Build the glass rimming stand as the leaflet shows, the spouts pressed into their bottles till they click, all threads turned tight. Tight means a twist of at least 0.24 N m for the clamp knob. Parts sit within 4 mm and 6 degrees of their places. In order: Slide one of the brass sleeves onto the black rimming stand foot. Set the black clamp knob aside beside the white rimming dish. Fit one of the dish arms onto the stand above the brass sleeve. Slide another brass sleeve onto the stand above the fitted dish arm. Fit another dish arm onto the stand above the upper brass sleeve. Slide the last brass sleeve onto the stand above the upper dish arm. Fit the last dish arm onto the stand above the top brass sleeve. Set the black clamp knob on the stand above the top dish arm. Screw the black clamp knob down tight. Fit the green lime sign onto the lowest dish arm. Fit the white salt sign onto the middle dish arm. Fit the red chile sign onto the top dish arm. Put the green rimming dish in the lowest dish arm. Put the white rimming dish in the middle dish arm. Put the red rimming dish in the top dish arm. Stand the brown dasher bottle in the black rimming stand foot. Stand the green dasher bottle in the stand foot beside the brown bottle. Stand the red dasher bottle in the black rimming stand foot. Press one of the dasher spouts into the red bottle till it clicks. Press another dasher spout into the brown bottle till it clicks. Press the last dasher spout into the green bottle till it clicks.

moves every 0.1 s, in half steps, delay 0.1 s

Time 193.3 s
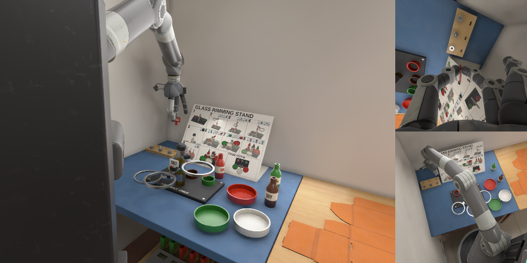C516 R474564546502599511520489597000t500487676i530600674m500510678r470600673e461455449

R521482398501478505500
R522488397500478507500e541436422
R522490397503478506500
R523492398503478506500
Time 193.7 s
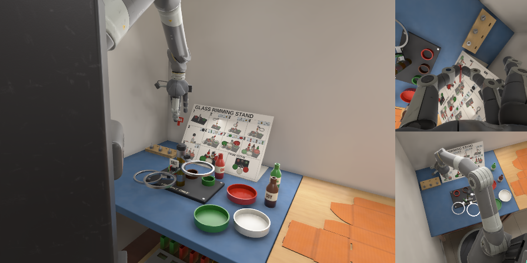C516 R479561523496599514503486599000t500487676i530600674m500510678r470600674e469439431

R521492398500478507500
R521490398500480507500
R523490398500480507500
R523490398500478507500
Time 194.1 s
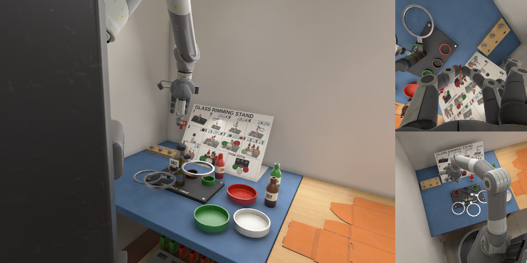C516 R483559501489598515487484598000t500487676i530600674m500510678r470600674e473430414

R522490399500478507500
R522490399500480507500
R523490398500480507500e511482427
R523490398499478509500
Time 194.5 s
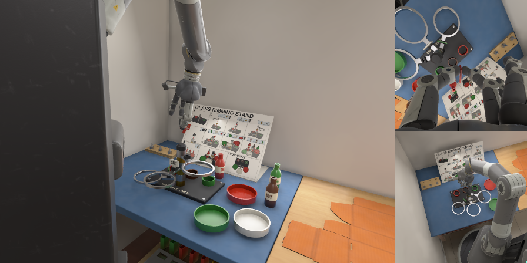C516 R488556478483597514472481594000t500487676i530600674m500510678r470600674e475424398

R523490398499478509500
R521496406499480509500
R515528432499480509500
R511556462500482507500
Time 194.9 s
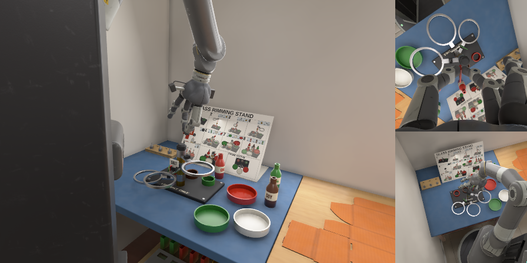C516 R492557458475596512458478588000t500487676i530600674m500510678r470600674e477422387

R506558485499488506500
R503542495
R498520499498498499500
hold
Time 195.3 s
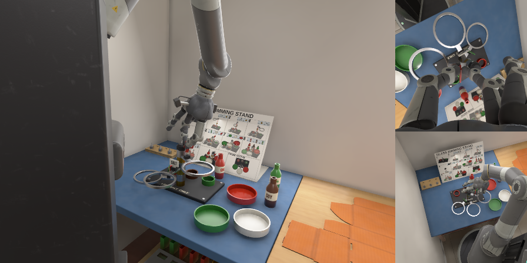C516 R493567456472596510453478585000t500487676i530600674m500510678r470600674e485427389

hold
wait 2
R500500500
Rt500505498m500494498
hold
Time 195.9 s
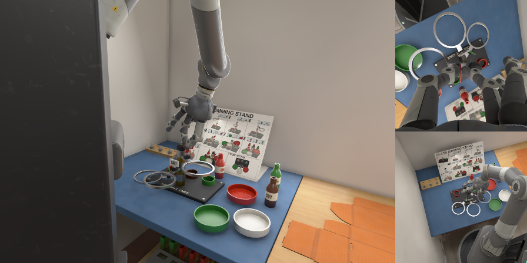C516 R493567456472596509453478586000t500487676i530600674m500510678r470600674e485427389

hold
R500506500501500498500
R498512499
R498512499499500497500
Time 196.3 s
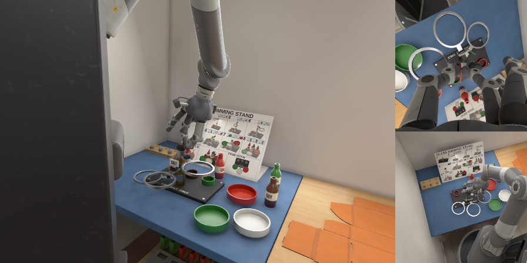C516 R493568456473596510453478585000t500487676i530600674m500510678r470600674e485428389

R502508501
R503504502
R505502503
R503502502
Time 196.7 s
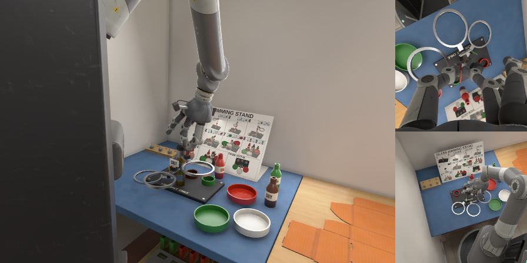C516 R494569456474596509453479585000t500487676i530600674m500510678r470600674e486428390

R500504500
R497504498501500498500
R495506497503502495500
R492506498506502490500
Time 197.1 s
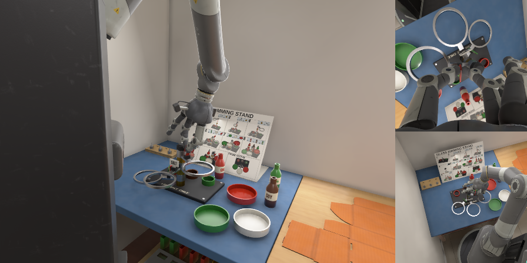C516 R494570456475596510453479585000t500487676i530600674m500510678r470600674e485428390

R488504497509502485500
R488506497511502481500
R488506497511502481500
R490506497510502483500
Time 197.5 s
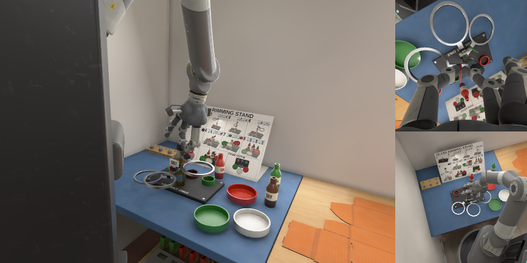C516 R491572456487598517452478585000t500487676i530600674m500510678r470600674e478424390

R492508498509502485500
R494504499506502490500
hold
hold
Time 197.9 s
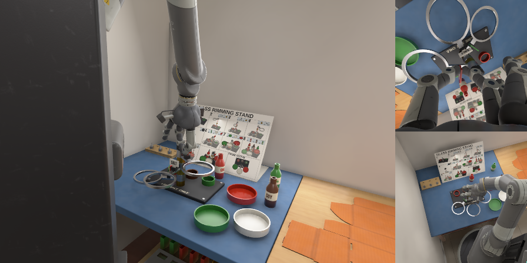C516 R490573455496597523451478584000t500487676i530600674m500510678r470600674e474422390

hold
hold
R500500500t500504498m500495498
Rt500501499m500498499
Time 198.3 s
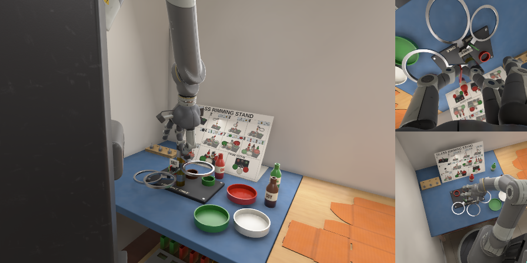C516 R490573455496597523451478584000t500487676i530600674m500510678r470600674e474422390

Rt500499500m500501500
Rt500498500m500502500
Rt500497500m500503500
Rt500497500m500503500
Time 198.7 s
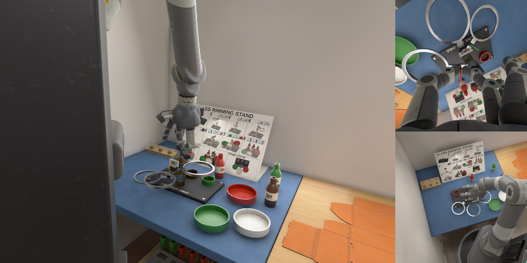C516 R490573455496597523451478584004t500485676i530600674m500512678r470600674e474422390

Ri500503498m500503500r500503498
Ri500513492r500513492
Ri500516490r500515491
Ri500516489r500514491
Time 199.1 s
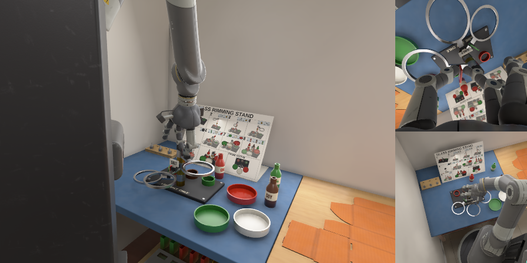C516 R490573455496597523451478584009t500483676i530608670m500515678r470607669e474422390

Ri500512491r500511492
R500498500i500508493r500509493
R500494500i500505496r500507494
R500488500i500503497
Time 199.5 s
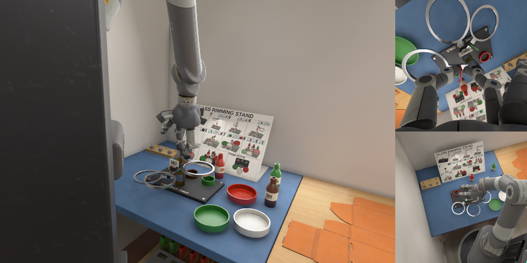C516 R490573455496597523451478584009t500483676i530622659m500515678r470621660e474421390

R500480500
R503474495500502500500r500501499
R509470485497508501500i500503497
R523480460494520503500r500501500
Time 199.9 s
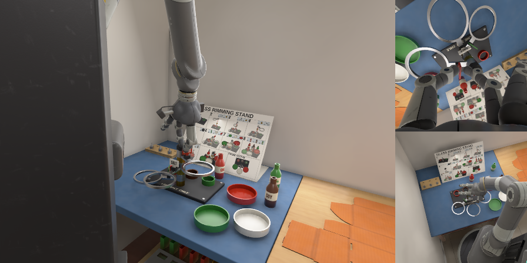C516 R491568454497597523452479585009t500483676i530621660m500515678r470624657e469419387

R540498436490534506500t500499500m500501500
R552510419489544507500t500491500m500509500
R556512413490548508500t500482500i500504496m500517500
R556510410490548508500t500476500m500524500
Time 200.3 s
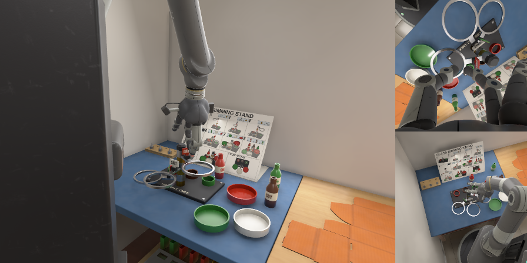C516 R501567440498599517478483596018t500479676i530622659m500520678r470625657e468418383

R556512410489546510500t500472500m500527500e513504494
R552526419488548512500t500471500m500528500e527512509
R546546430490552513500t500471500m500528500e550524513
R534568450492554514500t500475500m500523500e573538518
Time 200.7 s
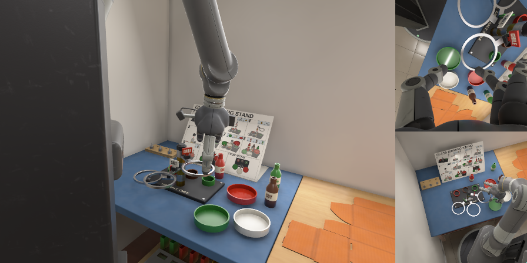C516 R513572421494599511517490598081t500448676i530622660m500552679r470625657e475421382

R519590472492552514500m500514499e588554524
R509598489494546510500e589562527
R503592499497538510500e577562522
R499574502499526506500
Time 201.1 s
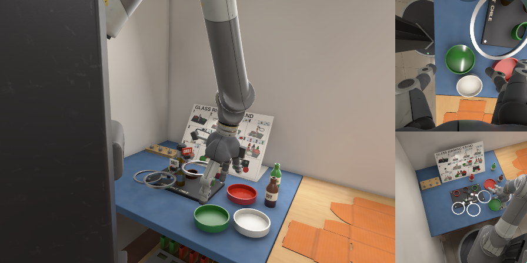C516 R516592415487599510553498585118t500429676i530622660m500570678r470625657e495434387

R499552502499512502500
R499528502501504498500
hold
R498500499
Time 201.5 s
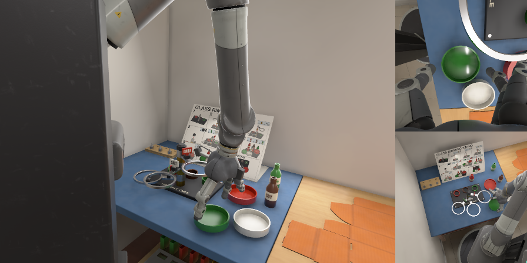C516 R516602415486598511561500579119t500428676i530622660m500570678r470625657e500440389

R500500500500500500500
hold
hold
hold
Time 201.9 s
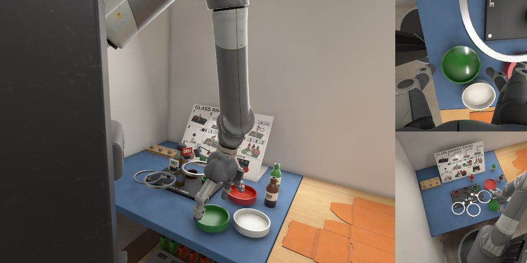C516 R516602415486598511561500579119t500428676i530622660m500570678r470625657e500440389

R500512500
R502526501
R502536501
R500536500498498499500
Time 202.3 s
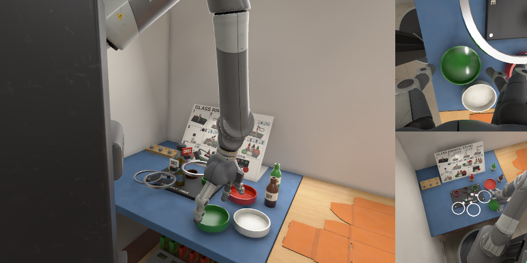C516 R517606415486598511561500579119t500428676i530622660m500570678r470625657e504444389

R501530498
R500522500t500506500i500503497m500496500
R500514500t500507500m500495500
Rm500495500
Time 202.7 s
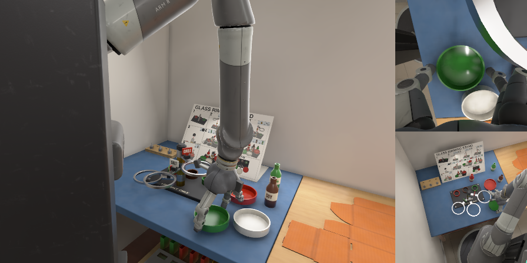C516 R517612415486599510560500580115t500430676i530621660m500568678r470625657e507448391

Rt500498500m500495500
Rm500495500
Rt500502501i500503498m500492501r500499501
Rt500509501i500499501m500485501r500495504
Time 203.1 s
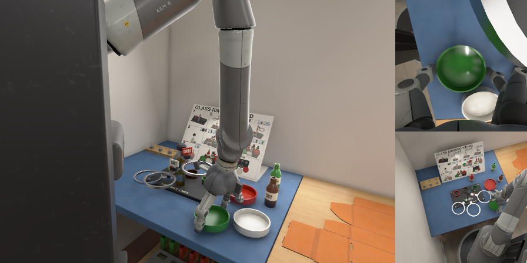C516 R517612415486599510560500580111t500430676i530621660m500564678r470625657e507448391

Rt500515501i500494504m500478500r500491507
Ri500492506r500492506
R498496499t500517500i500492506m500477499r500492506
R498480499i500492505r500492505
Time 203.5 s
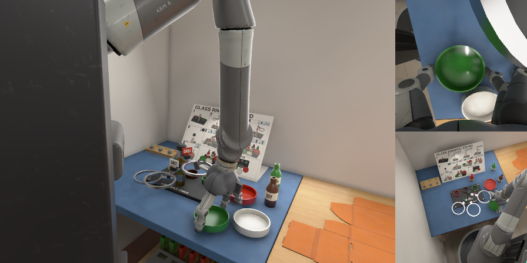C516 R517612415486599510560500580106t500432677i530615664m500561678r470616664e507448391

R501456498i500492505r500492505
R505430491i500492505m500476499r500492505
R508410486i500492505r500492505
R509400485i500492505r500492505
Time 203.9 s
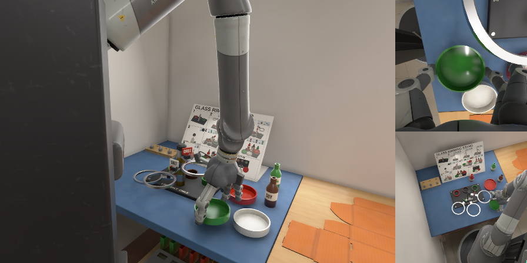C516 R517600414487599510560500580106t500433676i530606671m500562678r470607670e497437388

R508400486i500492504r500492504
R492406502501498503500r500493504
R472416520499496502500
R452436541499494502500i500497501r500496502
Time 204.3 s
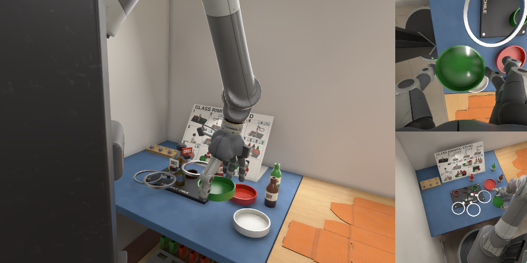C516 R517579413487599511560500580106t500433676i530597675m500562678r470598675e479423384

R438456558499492502500
R432466564499490502500
R431468566500490500500
R429468565502492501500
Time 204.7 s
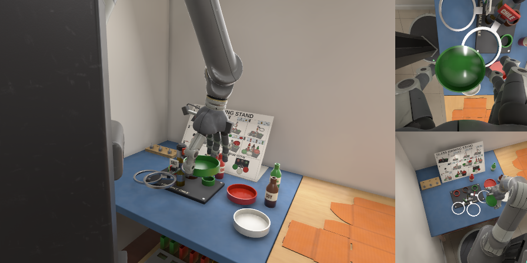C516 R503569425486599509554500584106t500432676i530595676m500562678r470594677e466418387

R428468567501492503500
R430474568499490502500
R431480569500490500500
R432490571502490501500
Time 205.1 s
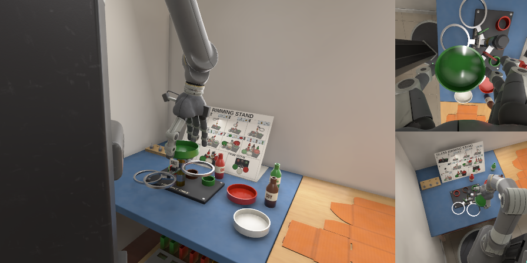C516 R487563440486599507548501588106t500432676i530595676m500562678r470594677e457415390

R434502572502492501500
R434516572502492501500
R435526571501490503500e524516546
R442546559502488501500
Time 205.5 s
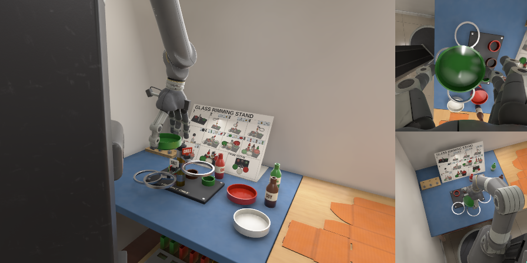C516 R471565456485599506542501591106t500432676i530595676m500562678r470594677e458418399

R449566547502488501500
R456580535502488501500
R464588525503490499500
R472588516503492499500
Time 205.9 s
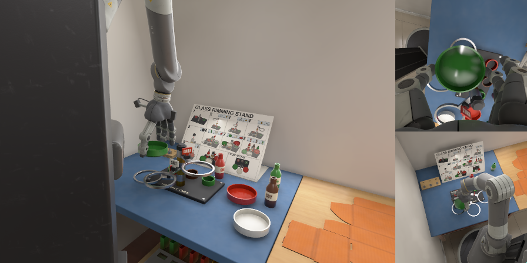C516 R460580466484599505534501594106t500433676i530595676m500562678r470594677e465427417

R481580509502492501500
R490562506
R497540501
R501518498501500498500
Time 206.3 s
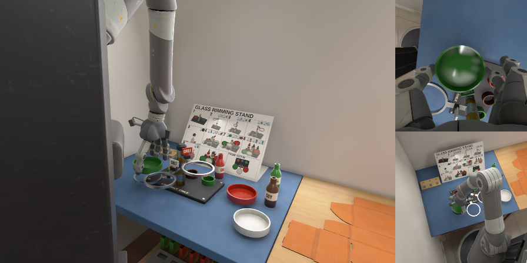C516 R456596468483598504529501596106t500433676i530595676m500562678r470594677e470437428

hold
hold
hold
hold
hold
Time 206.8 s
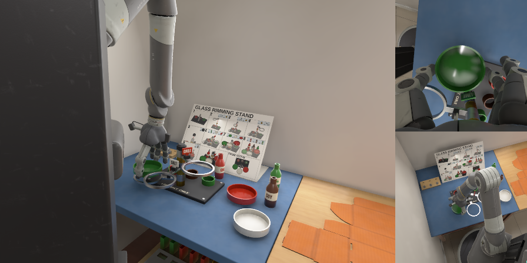C516 R456598468484599505529500596106t500433676i530595676m500562678r470594677e470437429

hold
R500510500503502499500
R502520501504502498500
R502522501
R500518500
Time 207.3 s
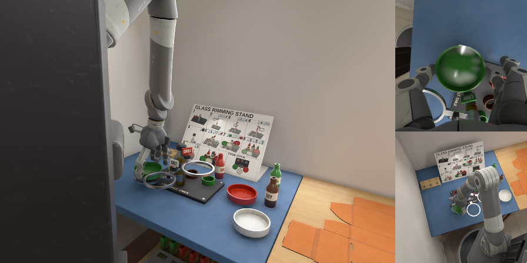C516 R456601468485599506530499595106t500433676i530595676m500562678r470594677e470440431

R500514500
R500508500
R500502500
R500500500
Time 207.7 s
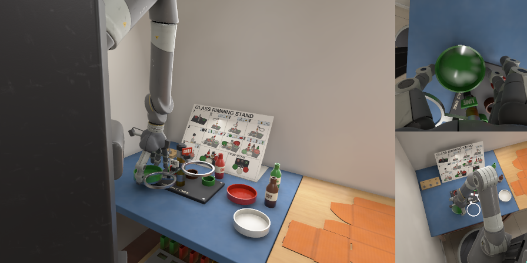C516 R456604468485599506530498595108t500432676i530595676m500562678r470594677e471441433

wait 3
Rt500508501m500488500
Rt500499500m500500501
R500498500t500499500m500501500
Rt500498500m500502500
hold
hold
R500478500500502500500
R498450499500506500500t500501500
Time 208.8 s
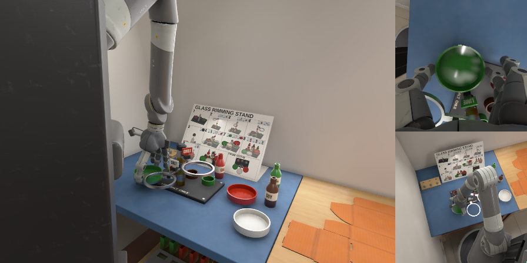C516 R456603468485599506530499595112t500430676i530595676m500564678r470594677e470440431

R498424499499518497500t500502500
R498404499498530496500t500501500i500511494m500506500r500511494
R498396499496538495500i500517491r500519490
R502396497496542495500t500498500i500517490r500520488
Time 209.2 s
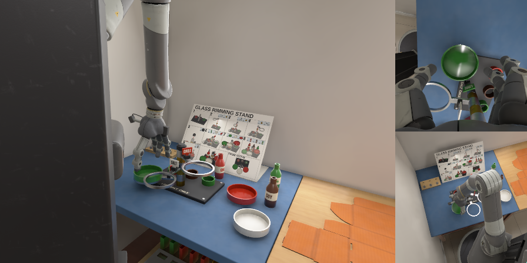C516 R456584468488599508546498589113t500430676i530600673m500567679r470600674e457425417

R520404486496548495500i500515490r500516489
R541416473493554496500t500498500i500513491r500506495
R566444460492554498500t500498500i500510493r500506495
R582476448492548498500i500506495r500506495
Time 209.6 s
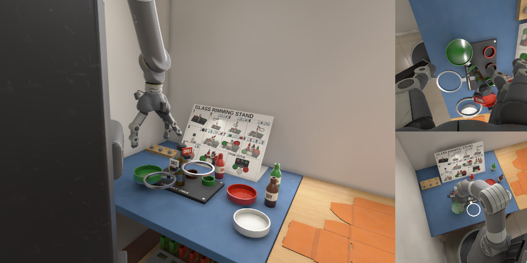C516 R463564464495600508576498565119t500428676i530620661m500570678r470615665e446416402

R589494444492544498500r500505496
R590498442493544496500i500502498r500506495
R590500442493544496500i500504496
R592500443492542498500r500505496
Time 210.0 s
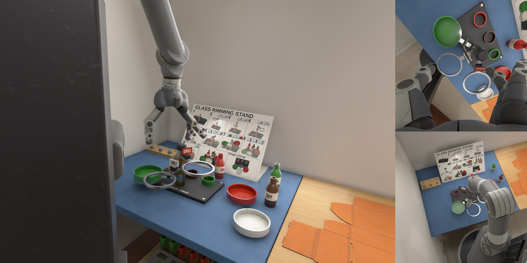C516 R483563452499600505594499534119t500428676i530621660m500570678r470618663e449415399

R592502443492542498500r500505496
R592502443492542498500i500503497r500505496e531508502
R590500442492542498500r500504496
R592500443493542500500
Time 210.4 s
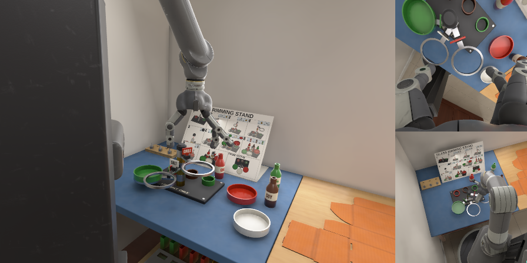C516 R503563439500600500600500502119t500428676i530621660m500570678r470623659e456417399

R589500444493542500500i500503497r500503497
R590500442493542500500r500503497
R590500442493542500500
R589502444495542501500i500503497
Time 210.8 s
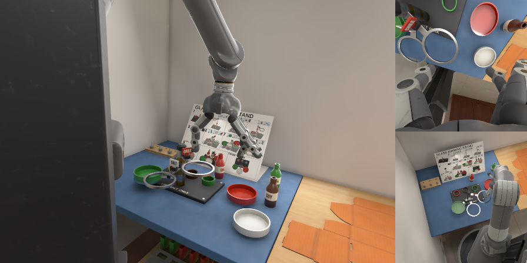C516 R523563426498600495595500469119t500428676i530620661m500570678r470621660e465421403

R588510445495544501500
R584524448495548501500i500503497r500503497
R567552458494550503500i500503497
R547580472494552503500i500503497
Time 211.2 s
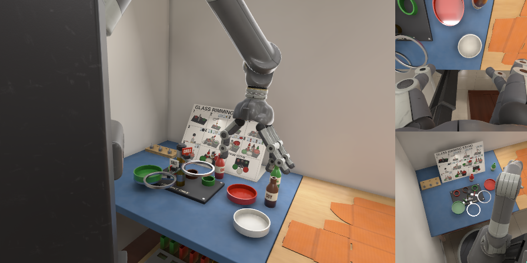C516 R543567414493599492578500437119t500428676i530618663m500570678r470620661e480431408

R524598486495550504500i500503497r500503497
R508604495496544502500e563568528
R500598500497538501500r500503497
R497588501499532502500r500503497
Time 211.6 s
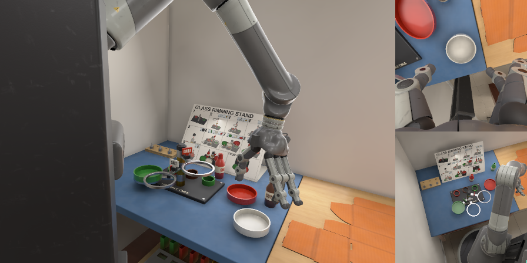C516 R547588411486599492550500413119t500428676i530616665m500570678r470618663e494447416

R496566502500518500500r500503497
R499544502501508498500i500506495
R498520499r500505496
hold
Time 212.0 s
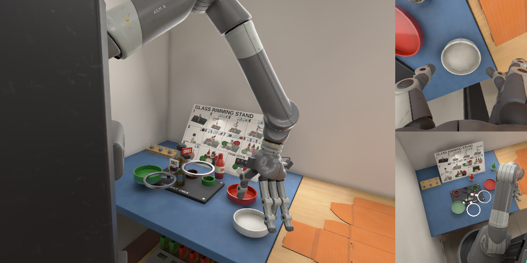C516 R547602412484598493538500407119t500428676i530617664m500570678r470616665e500454418

Ri500505496
Ri500505496r500505496
Ri500505496r500505496
Ri500504496
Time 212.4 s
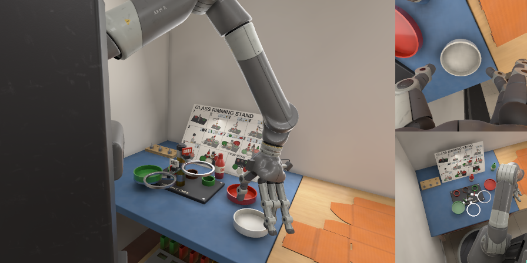C516 R547602412484599493538500408119t500428676i530621660m500570678r470622660e500454418

hold
Rr500502498
hold
hold
